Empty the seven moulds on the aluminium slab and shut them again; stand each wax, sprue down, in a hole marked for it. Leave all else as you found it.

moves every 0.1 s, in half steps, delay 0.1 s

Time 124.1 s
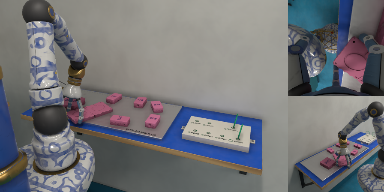C523 R413636514473594479574534558125t500429648i562535647m439535648e415522470

Rt500506500i489494501m509495501
hold
R500498500i490496501
R499490498t500501500
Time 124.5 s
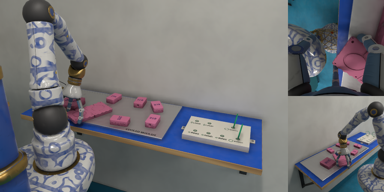C523 R413636514473594479574534558118t500436648i560532648m439533648e415522470

R499482498
R501472502
R504464505
R509456507
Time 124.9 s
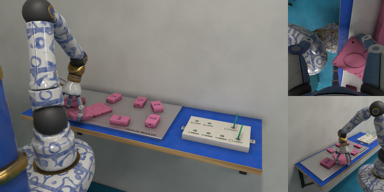C523 R413631515473594479574534558117t500436648i560532648m439532648e416521468

R514452509
R518456514
R525458520
R529462525
